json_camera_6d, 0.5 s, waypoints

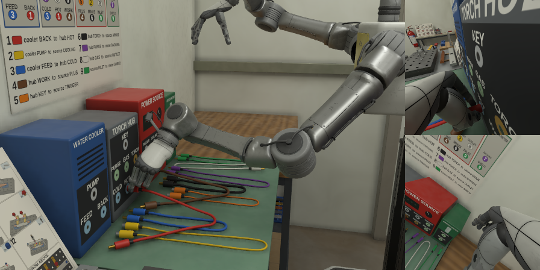R 32 -341 1433, 0 96 27, -97 -6 21, 104, tips 9 -10 133, 25 112 135, 7 113 135, -11 113 131. L -193 144 1118, -44 82 36, 23 -29 93, 4, tips 17 -38 134, 17 -66 136, 7 -49 68, -11 -47 60. Base. Camera 507, 0 -96 -27
{"right": {"position": [0.032, -0.341, 1.433], "rotation": [-0.223, 0.262, -0.939, -0.975, -0.060, 0.214], "gripper": 0.104, "thumb": [0.009, -0.010, 0.133], "index": [0.025, 0.112, 0.135], "middle": [0.007, 0.113, 0.135], "ring": [-0.011, 0.113, 0.131]}, "left": {"position": [-0.193, 0.144, 1.118], "rotation": [-0.867, -0.496, 0.057, 0.226, -0.288, 0.931], "gripper": 0.004, "thumb": [0.017, -0.038, 0.134], "index": [0.017, -0.066, 0.136], "middle": [0.007, -0.049, 0.068], "ring": [-0.011, -0.047, 0.060]}, "base": [0.000, 0.000, 0.000]}

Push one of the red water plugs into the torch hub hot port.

{"right": {"position": [0.032, -0.340, 1.433], "rotation": [-0.223, 0.263, -0.939, -0.975, -0.059, 0.215], "gripper": 0.104, "thumb": [0.009, -0.010, 0.133], "index": [0.025, 0.112, 0.135], "middle": [0.007, 0.113, 0.135], "ring": [-0.011, 0.113, 0.131]}, "left": {"position": [-0.194, 0.144, 1.118], "rotation": [-0.866, -0.496, 0.058, 0.227, -0.288, 0.930], "gripper": 0.015, "thumb": [0.015, -0.028, 0.134], "index": [0.016, -0.075, 0.135], "middle": [0.007, -0.047, 0.072], "ring": [-0.011, -0.045, 0.065]}, "base": [0.000, 0.000, 0.000]}
